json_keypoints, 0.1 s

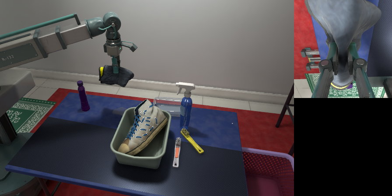R 583 281 270, 0 0 -100, 0 -100 0, 12. Camera 950 -634 812, -19 78 -59, 97 22 -2
{"arm": {"points": [583.0, 281.3, 390.5, 582.9, 297.3, 270.5, 582.9, 265.0, 270.5]}}

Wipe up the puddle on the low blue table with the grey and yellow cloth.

{"arm": {"points": [570.5, 294.0, 352.5, 570.3, 308.0, 232.6, 570.3, 281.3, 232.4]}}
